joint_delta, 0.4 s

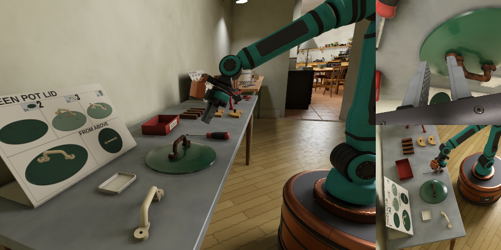R joints 24 -5 121 20 39 -40, 636 -205 105, 50 1 -87, -5 100 -1, 24. Camera 924 527 319, -27 -92 -28, -96 29 -5

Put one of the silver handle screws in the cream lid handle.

R445621338374749306500
